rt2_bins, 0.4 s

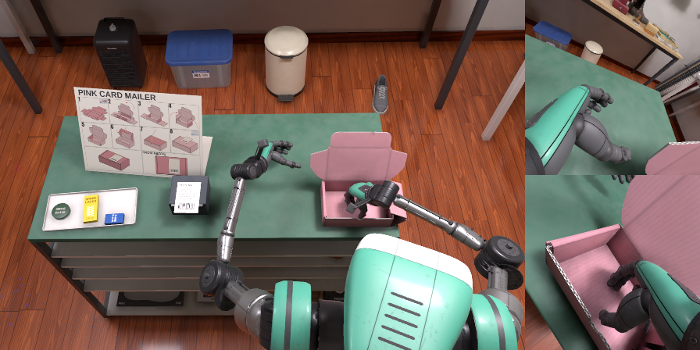R 524 6 861, -9 -5 -99, 86 49 -11, 43, tips 15 19 124, 24 77 126, 7 76 126, -10 40 66, -22 39 60. L 662 221 945, 19 -87 -45, -93 -31 21, 85, tips 15 1 124, 21 -98 126, 4 -100 125, -12 -96 122, -28 -94 107. Base. Camera -267 216 2237, 55 6 -83, 8 -100 -2

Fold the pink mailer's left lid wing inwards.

0 128 128 128 128 128 128 137 128 128 128 128 127 127 128 127 127 128 128 128 128 128 128 121 91 130 128 124 131 84 128 119 128 128 133 128 128 132 128 128 132 128 128 133 129 128 128 128
